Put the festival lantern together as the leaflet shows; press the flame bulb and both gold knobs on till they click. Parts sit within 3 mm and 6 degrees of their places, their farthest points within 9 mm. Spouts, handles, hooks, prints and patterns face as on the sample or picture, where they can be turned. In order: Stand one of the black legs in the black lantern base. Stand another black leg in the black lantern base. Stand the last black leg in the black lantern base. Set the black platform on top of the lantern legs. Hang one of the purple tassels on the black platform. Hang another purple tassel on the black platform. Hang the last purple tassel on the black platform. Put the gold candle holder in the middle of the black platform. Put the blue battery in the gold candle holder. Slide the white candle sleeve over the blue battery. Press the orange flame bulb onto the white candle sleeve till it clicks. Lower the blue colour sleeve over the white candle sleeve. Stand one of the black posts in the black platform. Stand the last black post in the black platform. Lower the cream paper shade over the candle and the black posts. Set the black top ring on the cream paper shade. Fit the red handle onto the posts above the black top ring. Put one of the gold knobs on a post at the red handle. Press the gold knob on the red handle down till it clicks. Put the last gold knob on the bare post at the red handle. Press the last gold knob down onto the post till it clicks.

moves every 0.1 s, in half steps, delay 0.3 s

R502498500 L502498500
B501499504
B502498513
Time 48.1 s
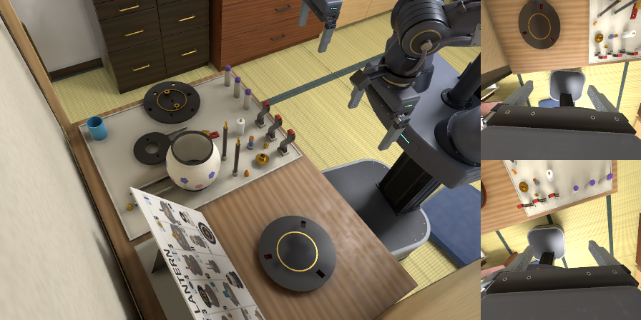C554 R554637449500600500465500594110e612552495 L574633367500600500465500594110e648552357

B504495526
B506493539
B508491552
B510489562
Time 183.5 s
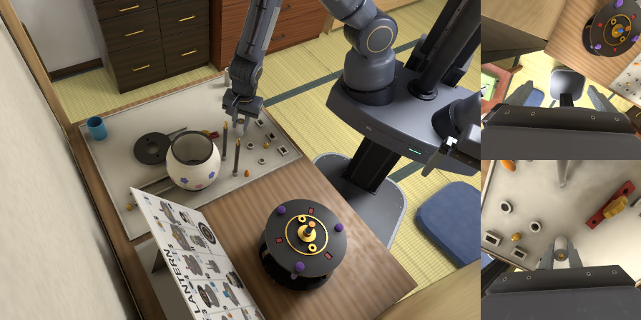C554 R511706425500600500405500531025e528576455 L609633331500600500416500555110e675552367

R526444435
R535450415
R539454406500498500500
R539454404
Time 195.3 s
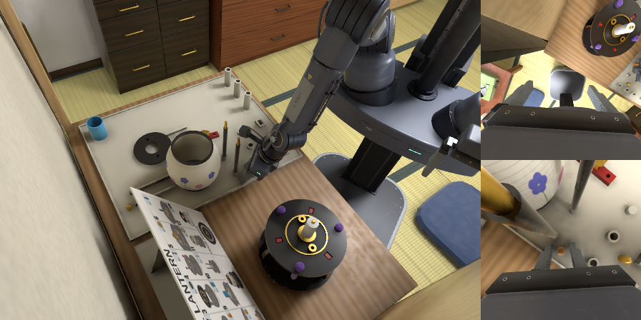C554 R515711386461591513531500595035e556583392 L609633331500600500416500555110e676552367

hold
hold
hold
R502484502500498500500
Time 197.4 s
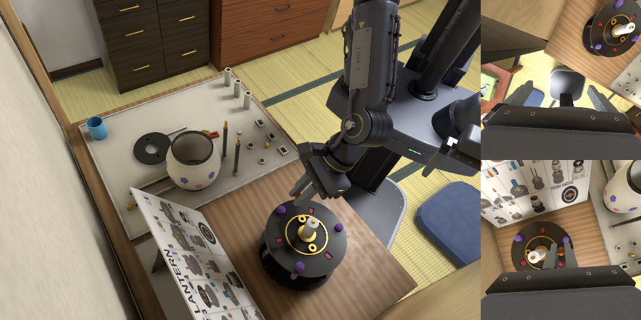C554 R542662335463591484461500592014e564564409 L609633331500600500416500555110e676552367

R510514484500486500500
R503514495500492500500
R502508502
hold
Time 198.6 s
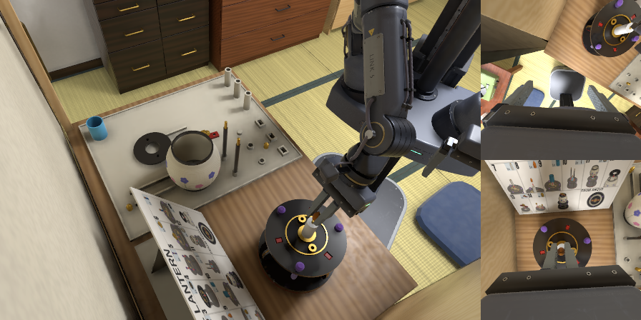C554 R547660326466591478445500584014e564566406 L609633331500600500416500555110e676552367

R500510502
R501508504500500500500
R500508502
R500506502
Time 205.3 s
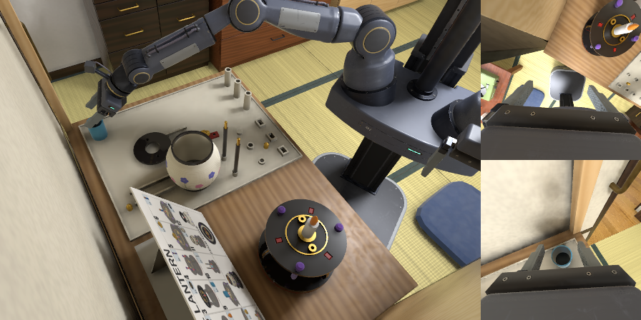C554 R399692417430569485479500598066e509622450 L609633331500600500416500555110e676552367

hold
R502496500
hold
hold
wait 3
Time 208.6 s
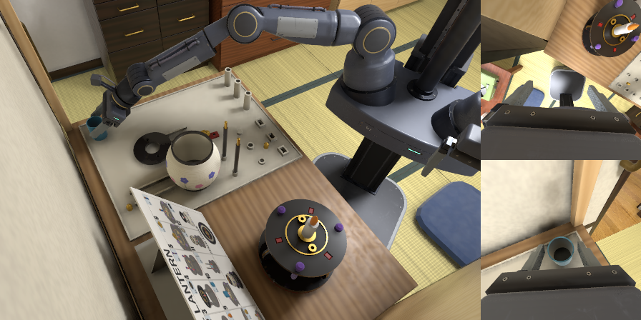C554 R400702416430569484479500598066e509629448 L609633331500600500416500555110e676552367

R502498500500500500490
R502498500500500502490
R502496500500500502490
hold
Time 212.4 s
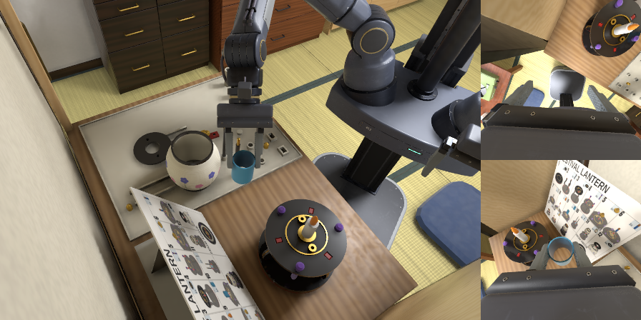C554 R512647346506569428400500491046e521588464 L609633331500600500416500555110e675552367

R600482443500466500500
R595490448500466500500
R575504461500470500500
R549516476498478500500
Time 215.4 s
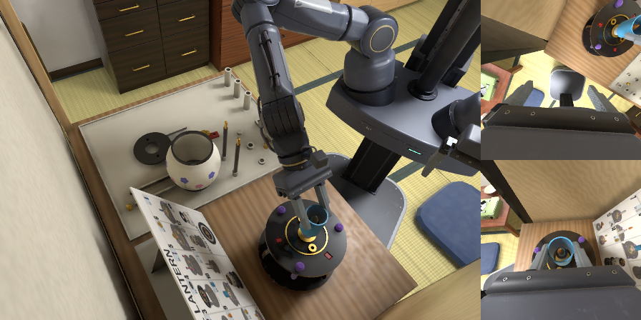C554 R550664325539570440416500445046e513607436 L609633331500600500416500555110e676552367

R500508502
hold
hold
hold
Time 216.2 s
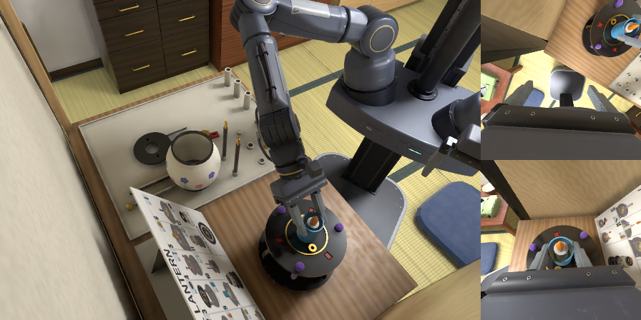C554 R550671325540569439417500445046e512612436 L609633331500600500416500555110e675552367

R502502502
hold
R503502504
hold
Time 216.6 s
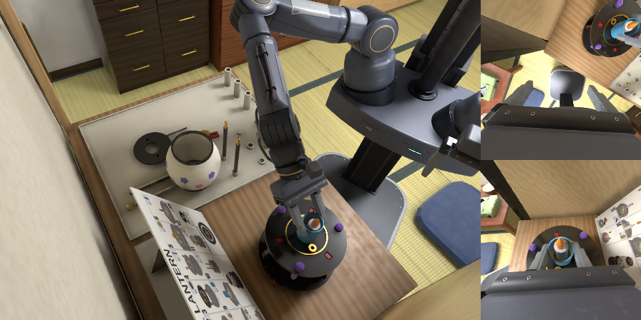C554 R550671325540569440416500445046e512612435 L609633331500600500416500555110e675552367

R501502504
hold
R500504502
hold
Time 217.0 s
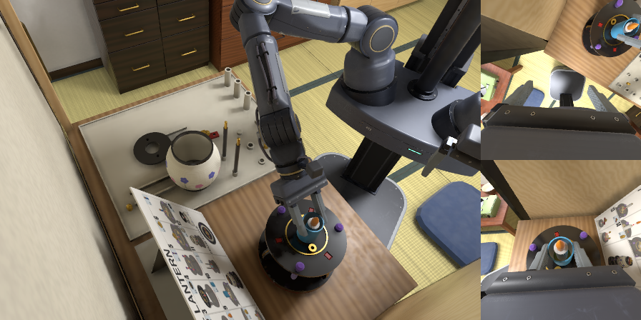C554 R550671325540569439416500445046e512611435 L609633331500600500416500555110e675552367

R502506502
hold
hold
hold
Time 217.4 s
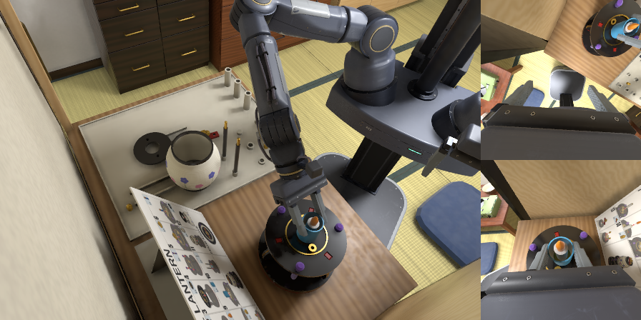C554 R550671325540569439416500445046e512612435 L609633331500600500416500555110e675552367

R498504502
hold
R498502500
R500502500
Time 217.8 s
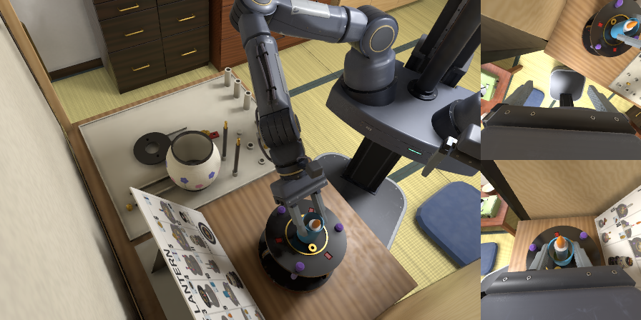C554 R550671325540569439417500445046e512612435 L609633331500600500416500555110e675552367

R502504500
R504504501
R505502503
hold
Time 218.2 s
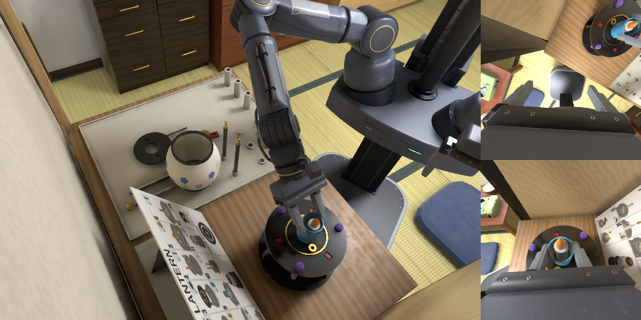C554 R550671325540569440417500445046e512612435 L609633331500600500416500555110e675552367

R505502505
R503502508
hold
R501504504
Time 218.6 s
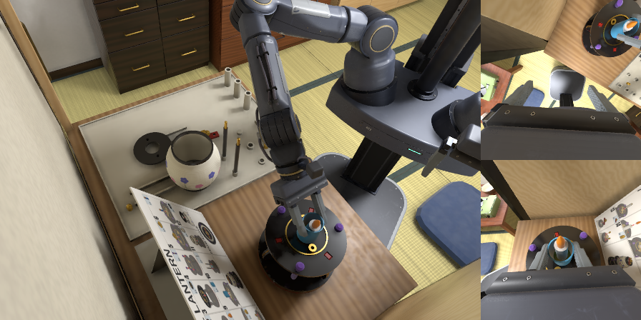C554 R550671325539569439416499445046e513611435 L609633331500600500416500555110e675552367

R499504504
R498504502
hold
R502506500
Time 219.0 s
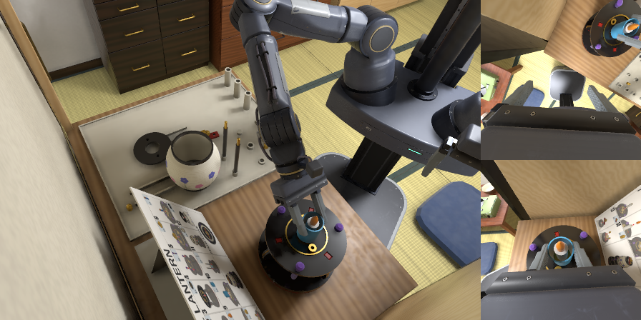C554 R550671325540569439416499445046e512612436 L609633331500600500416500555110e676552367

hold
hold
hold
R500496502
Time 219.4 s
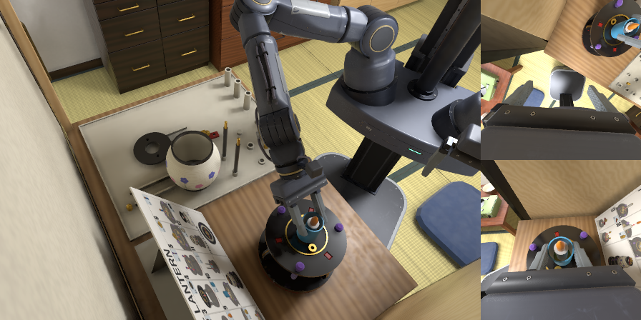C554 R550671325540569439417500445046e512612436 L609632331500600500416500555110e675552367

R500488502
R502482502
R504484501
R502490502
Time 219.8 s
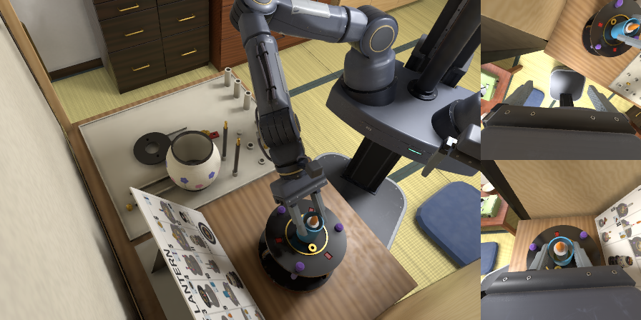C554 R550670325540569440416500445046e513611435 L609633330500600500416500555110e675552367

hold
hold
hold
hold
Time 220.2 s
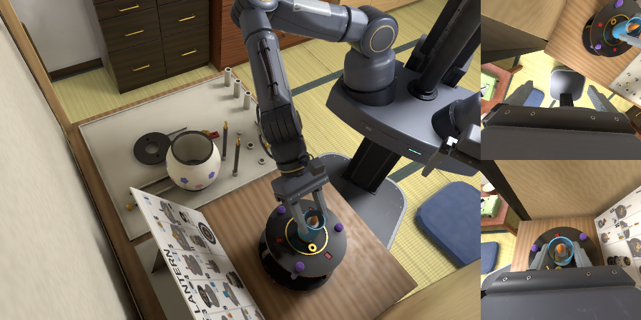C554 R550668325540570440416500445046e513609436 L609633331500600500416500555110e676552367

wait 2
R502508500
R502516500
R502516502e496518499
R502512502
R502506502
hold
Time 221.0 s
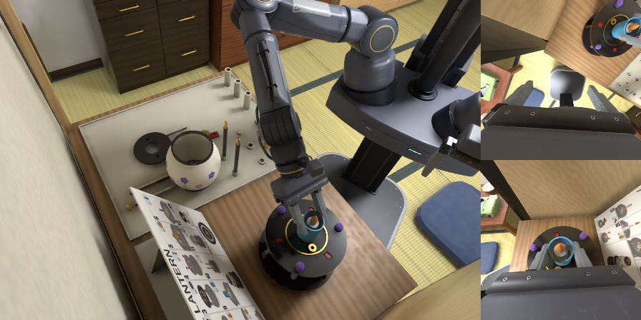C554 R550671325540569440417500445046e513611435 L609633331500600500416500555110e676552367

hold
hold
R502504502
R502510502
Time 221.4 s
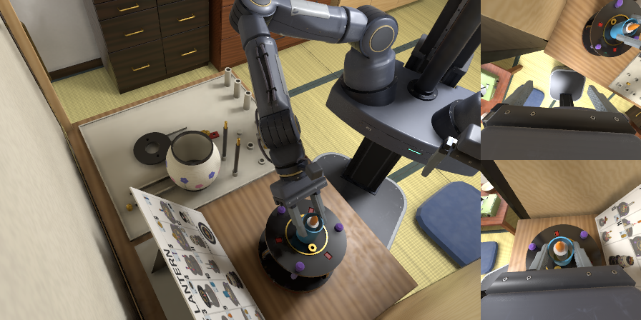C554 R550672325540569440416500445046e512612435 L609633331500600500416500555110e676552367

hold
hold
hold
R500502502500500500510
hold
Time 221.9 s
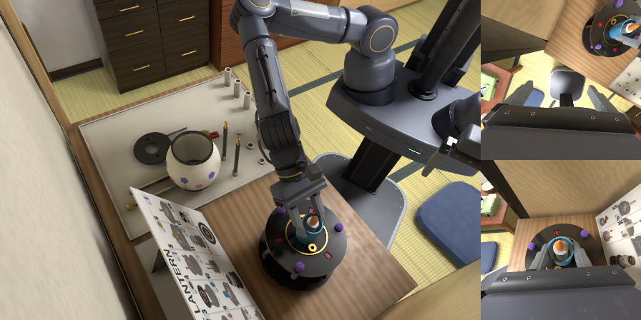C554 R550673325540569440416500445046e512613435 L609633331500600500416500555110e676552367

hold
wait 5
R502498500
hold
hold
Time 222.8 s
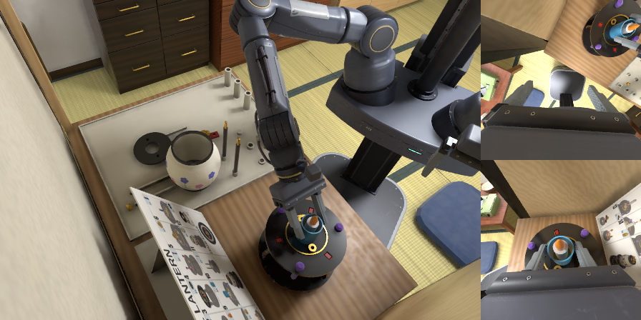C554 R550674325540569440416500445056e512613435 L609633331500600500416500555110e675552367

hold
R502484502
R500466502
R499444506505502503500
R492432515511504508500
R474446541520506513500
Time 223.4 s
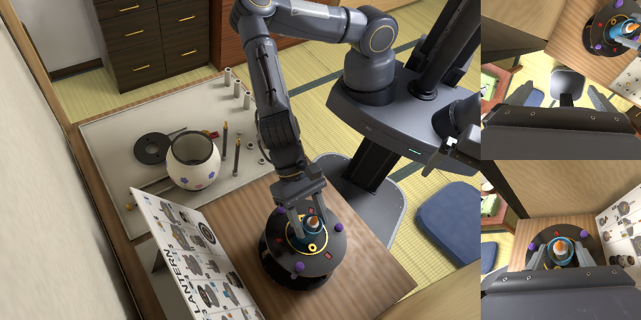C554 R550672325540569440416500445056e512613435 L609633331500600500416500555110e676552367

R453472569525506516473
R439492587527506516500e514452548
R438498591527508514500e514460550
R438500591527508514500e516462546
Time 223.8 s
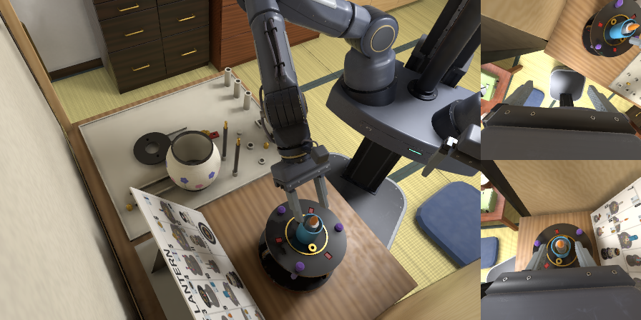C554 R546661331533578446415500448056e516600437 L609633331500600500416500555110e676552367

R438500593527506516500e519460543
R438500593527506514500e520464537
R438500593527508514500e522468533
R436498594529508514500
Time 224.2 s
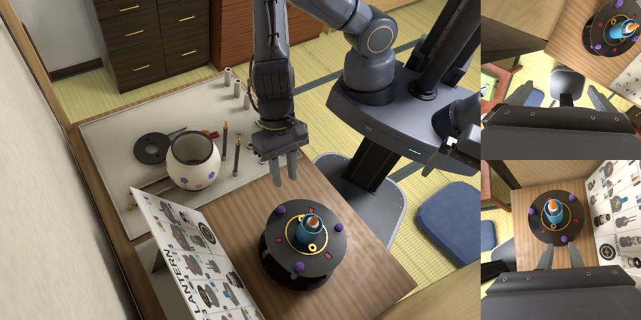C554 R530660353519591463412500453029e520588450 L609632331500600500416500555110e675551367

R438498593529506514500
R440500591529506514500
R447506584526506512500
R463518559522506511500
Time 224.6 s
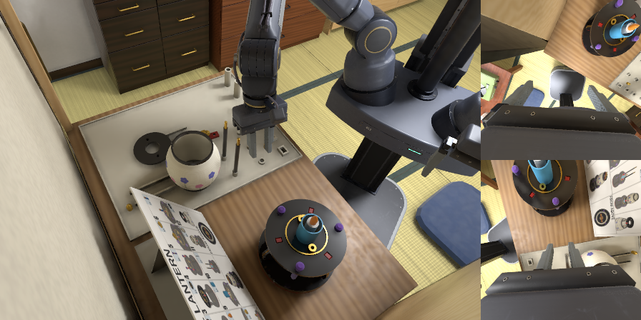C554 R517660372509598481409500458029e525581457 L609633331500600500416500555110e675552367

R479528534518506509500
R494526513511504504500e488514486
R501516504507502503500
R502506502
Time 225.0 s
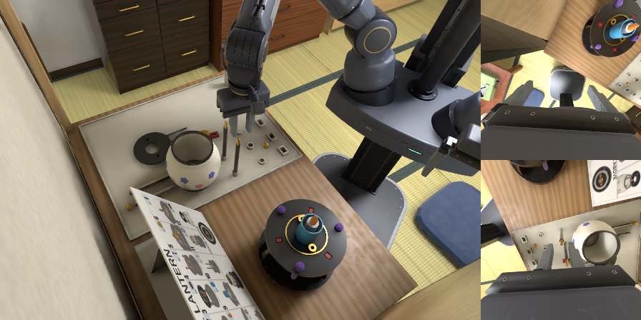C554 R508664385501600497408500462029e527579458 L609633331500600500416500555110e675552367

hold
hold
hold
hold
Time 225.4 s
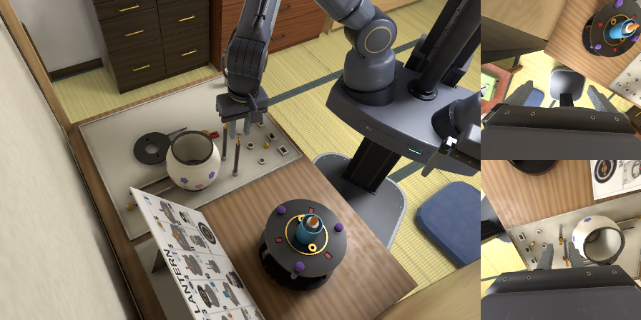C554 R508666385500600500407500463029e526580457 L609633331500600500416500555110e675552367

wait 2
R500514502
R500530502
R502544500
R504552499
R502556500
R502552502
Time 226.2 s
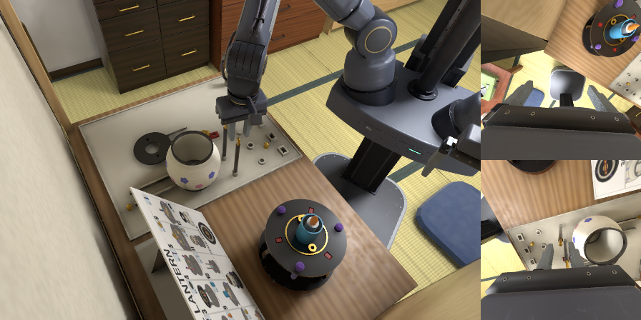C554 R508671386500600500407500463029e524582456 L609633331500600500416500555110e675552367

R502538502e483528495
R502524502e488520498
R502512502
hold
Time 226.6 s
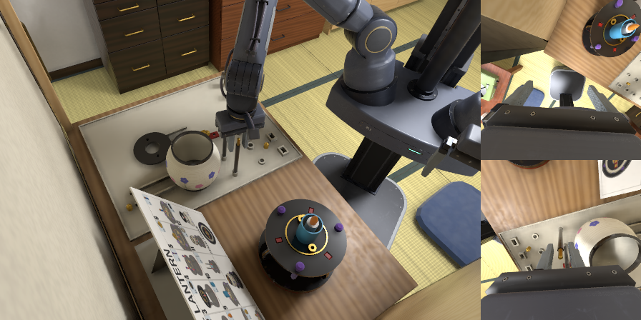C554 R508681385500600500407500463029e521586454 L609633331500600500416500555110e675552367

hold
R502498500500500500471
hold
hold
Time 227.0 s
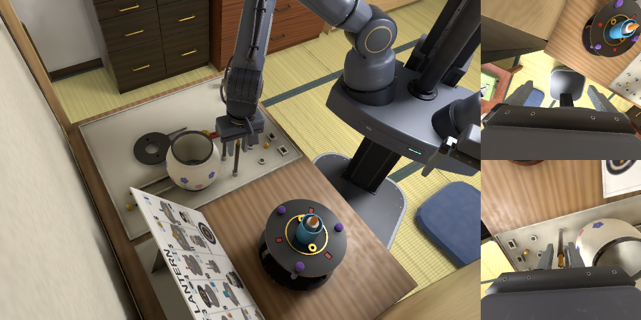C554 R508684385500600500407500463029e520589454 L609633331500600500416500555110e675551367

R502498502
hold
hold
hold
hold
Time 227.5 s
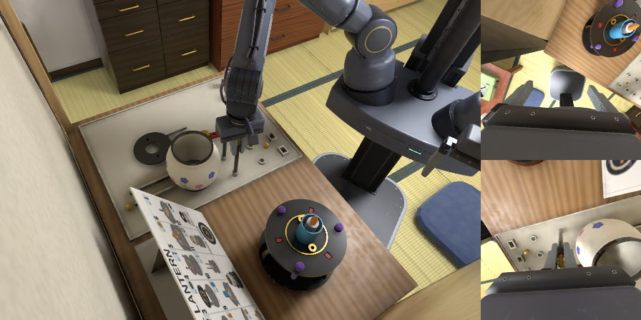C554 R508685385500600500407500463011e520589454 L609633331500600500416500555110e675551367

R502486502
R502472502
R502462500
R504460497
R512446488
R524436474
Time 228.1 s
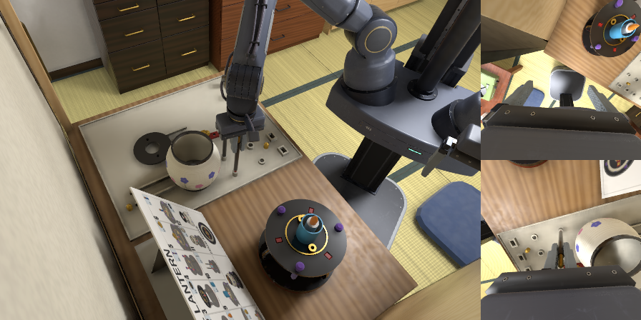C554 R508680385500600500407500463011e521586455 L609633331500600500416500555110e675551367

R542436450500498500500
R558442432e507492454
R565446424e505498444
R564448422e506498440
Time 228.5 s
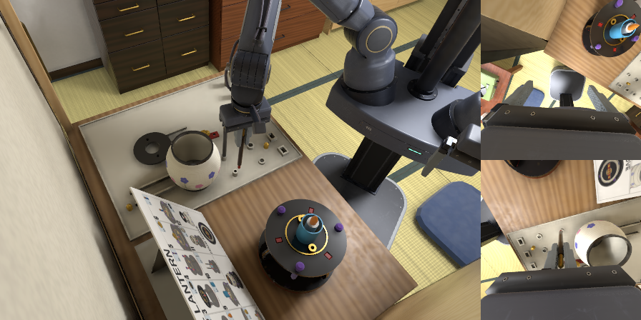C554 R512668380500600500407500462011e525581452 L609632331500600500416500555110e675551367

R564448422e510498436
R564450421500498500500e513502431
R564452421e516504426
R564454421e518506424
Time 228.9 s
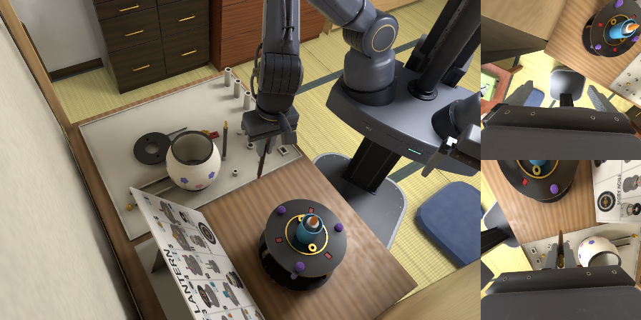C554 R526657363500600500408500462011e526580440 L609633331500600500416500555110e675551367

R562458421e521508421
R560466423e526512423
R549488439
R536510458498498500500
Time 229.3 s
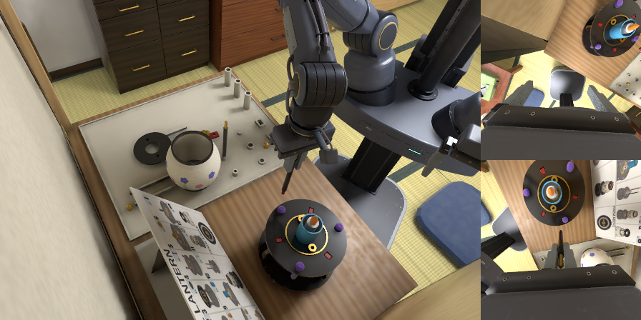C554 R537649348500600500408500461011e529581428 L609632331500600500416500555110e676552367

R517520479
R507516493
R500508500
R500502502
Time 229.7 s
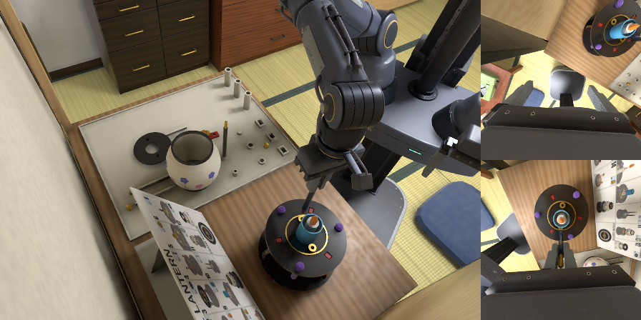C554 R547648336500600500408500460011e534584413 L609633330500600500416500555110e676552367

hold
hold
hold
hold
hold
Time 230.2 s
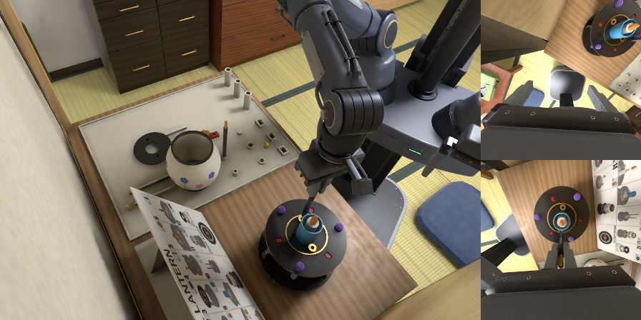C554 R546650336500600500408500460011e533585413 L609633331500600500416500555110e676551367

R502506500
R502514500502500500500
R502516500
R502516502
R502514502
R502512502
R500510502
